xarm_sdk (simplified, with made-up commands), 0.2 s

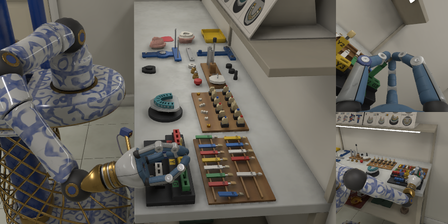R 370 -510 113, 94 -4 33, -17 -91 37, 6, tips 0 -12 147, 7 4 145, -11 6 147. Base. Camera 285 -1126 596, 8 85 -52, 100 -8 0
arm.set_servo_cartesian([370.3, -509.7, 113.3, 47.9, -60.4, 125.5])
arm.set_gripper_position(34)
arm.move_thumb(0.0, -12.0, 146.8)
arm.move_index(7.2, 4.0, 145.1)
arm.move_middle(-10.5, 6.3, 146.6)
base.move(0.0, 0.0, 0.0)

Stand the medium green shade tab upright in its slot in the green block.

arm.set_servo_cartesian([370.9, -509.8, 110.0, 47.9, -60.4, 125.5])
arm.set_gripper_position(0)
arm.move_thumb(0.0, -9.3, 145.7)
arm.move_index(7.2, 3.9, 145.1)
arm.move_middle(-8.0, 2.8, 144.8)
